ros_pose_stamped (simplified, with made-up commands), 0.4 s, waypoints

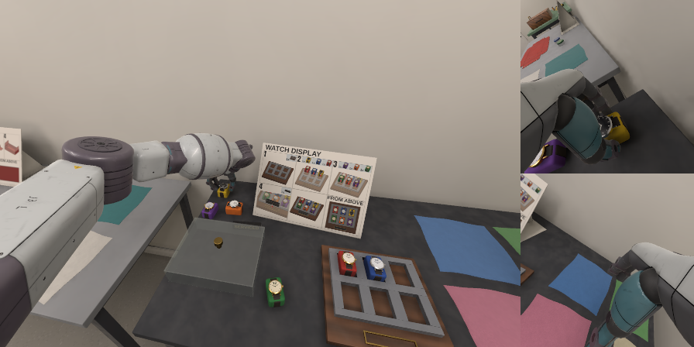R 538 -634 1178, 0 0 -100, 100 0 0, 119, tips 21 -13 152, 30 130 154, 6 130 155. L 910 313 877, 12 -1 -99, -8 -100 0, 43, tips 21 -25 153, 30 -88 155, 6 -88 154. Base. Head 10 35. Camera 189 15 1486, 81 14 -57, 17 -98 0
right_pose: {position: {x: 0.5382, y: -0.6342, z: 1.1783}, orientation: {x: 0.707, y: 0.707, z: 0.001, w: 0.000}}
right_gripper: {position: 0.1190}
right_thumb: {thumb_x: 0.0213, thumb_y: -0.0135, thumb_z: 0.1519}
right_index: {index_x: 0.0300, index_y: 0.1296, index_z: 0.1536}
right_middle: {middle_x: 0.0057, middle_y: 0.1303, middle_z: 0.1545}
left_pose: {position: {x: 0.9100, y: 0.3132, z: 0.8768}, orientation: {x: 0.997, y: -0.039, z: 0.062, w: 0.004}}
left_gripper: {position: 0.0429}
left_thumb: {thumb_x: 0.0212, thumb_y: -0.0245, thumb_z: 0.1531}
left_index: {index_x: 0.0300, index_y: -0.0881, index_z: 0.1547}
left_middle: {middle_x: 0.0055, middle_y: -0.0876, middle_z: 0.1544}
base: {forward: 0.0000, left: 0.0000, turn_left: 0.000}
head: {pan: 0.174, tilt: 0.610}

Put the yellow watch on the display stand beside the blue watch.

right_pose: {position: {x: 0.5380, y: -0.6343, z: 1.1782}, orientation: {x: 0.707, y: 0.707, z: 0.001, w: 0.000}}
left_pose: {position: {x: 0.9100, y: 0.3130, z: 0.8803}, orientation: {x: 0.997, y: -0.039, z: 0.062, w: 0.004}}
left_gripper: {position: 0.0262}
left_thumb: {thumb_x: 0.0223, thumb_y: -0.0384, thumb_z: 0.1510}
left_index: {index_x: 0.0300, index_y: -0.0816, index_z: 0.1532}
left_middle: {middle_x: 0.0060, middle_y: -0.0822, middle_z: 0.1534}
base: {forward: 0.0000, left: 0.0001, turn_left: 0.000}
